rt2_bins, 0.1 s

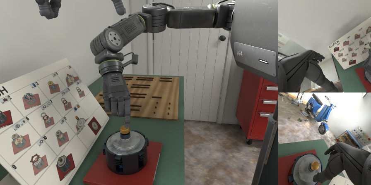R 505 90 161, 0 0 -100, -25 97 -1, 45, tips 13 0 105, 13 77 106, 5 36 63, -8 33 56, -18 33 50. L 539 224 420, 0 0 -100, -100 0 0, 81, tips 13 10 103, 18 -89 104, 3 -90 105, -11 -90 102, -24 -88 86. Base. Camera 477 526 410, -4 -92 -38, -100 5 -3

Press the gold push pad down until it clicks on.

0 127 128 127 128 128 128 157 128 131 128 128 124 128 128 128 128 128 128 128 128 128 128 128 128 128 128 128 128 0 128 128 128 128 128 128 128 128 128 128 128 128 128 128 128 128 128 128
